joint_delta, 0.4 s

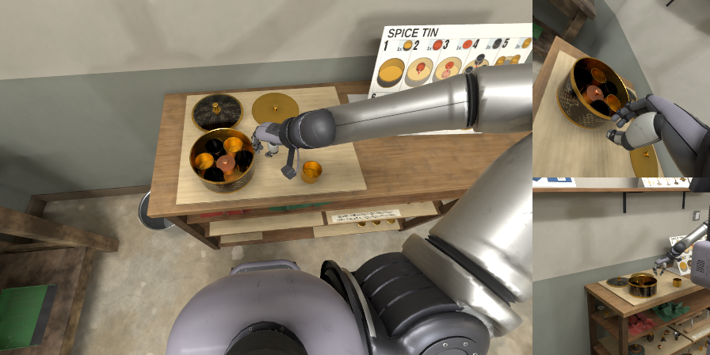R joints 132 45 36 131 55 19 -122, 421 -27 116, 7 10 -99, 64 76 13, 12, tips 13 27 104, 20 52 106, 6 52 105, -8 34 55. Torso joints 791. Base. Head -5 64. Camera 112 -7 593, 44 -4 -90, -9 -100 0

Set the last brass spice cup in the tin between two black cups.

R648572302527600544436499t500500500i500501500m500499500r500500500 B500500500 E500500
